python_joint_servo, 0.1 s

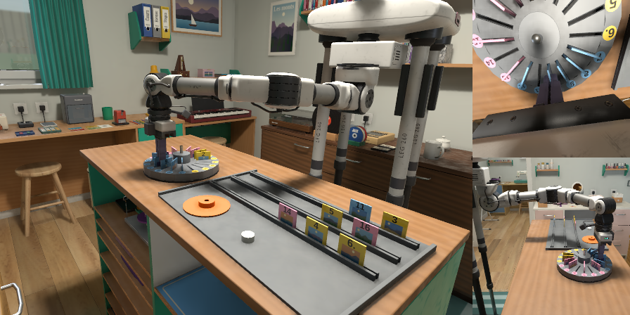R joints 6 95 92 68 85 89 116, 731 -406 55, 1 0 -100, 17 98 0, 2. Torso joints 626. Base. Camera 1288 346 336, -74 -60 -29, -63 77 2
arm.servo_j([0.098, 1.661, 1.612, 1.187, 1.477, 1.562, 2.032])
arm.gripper.move(0.002)
torso.move(0.626)
base.move(0.000, 0.000, 0.000)

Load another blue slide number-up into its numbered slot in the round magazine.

arm.gripper.move(0.014)
